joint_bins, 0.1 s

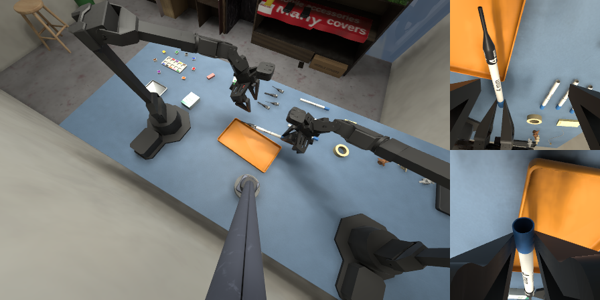R joints 60 14 105 28 38 -57, 245 -23 88, -4 52 -85, -99 -14 -4, 13. L joints 47 -9 119 27 47 -49, 267 148 160, 4 -53 -85, 99 14 -4, 66. Camera -113 30 642, 30 20 -93, 54 -84 0

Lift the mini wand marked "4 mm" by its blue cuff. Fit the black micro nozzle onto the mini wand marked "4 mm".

135 130 130 129 121 131 35 123 120 128 127 137 128 255
